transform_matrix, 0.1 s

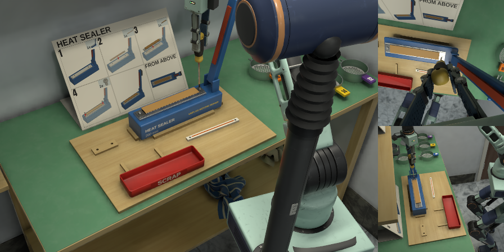R 624 55 1027, -1 -1 -100, 63 -77 0, 31. Camera -561 508 1806, 70 -25 -66, -32 -95 2
matrix: 0.774 0.633 -0.007 0.624 0.633 -0.774 -0.006 0.055 -0.009 0.000 -1.000 1.027; gripper: 0.031

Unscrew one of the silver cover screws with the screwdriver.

matrix: 0.985 0.172 -0.004 0.626 0.172 -0.985 -0.002 0.053 -0.004 0.002 -1.000 1.027; gripper: 0.000
